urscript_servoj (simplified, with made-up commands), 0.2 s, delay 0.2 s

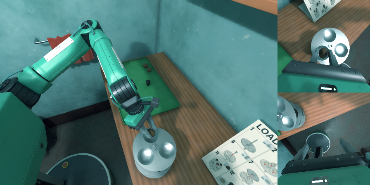R joints 124 51 -96 118 -62 98 -112, 451 -218 302, 0 0 -100, 0 -100 0, 110. L joints 111 36 -104 114 -94 57 40, 584 43 201, 39 -35 -85, -67 -74 0, 33. Torso joints 526. Base. Camera 517 -195 706, 7 66 -74, 99 -16 -4
right: servoj([2.1621, 0.8934, -1.6799, 2.0620, -1.0789, 1.7071, -1.9597])
right: rq_move(0)
left: servoj([1.9453, 0.6219, -1.8105, 1.9852, -1.6482, 0.9870, 0.7021])
left: rq_move(178)
set_torso([0.526])
set_base([0.000, 0.000, 0.0000])

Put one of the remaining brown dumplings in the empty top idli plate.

left: servoj([1.9087, 0.6211, -1.8305, 1.9947, -1.7090, 0.9641, 0.7262])
left: rq_move(182)
set_base([0.000, 0.000, -0.0003])
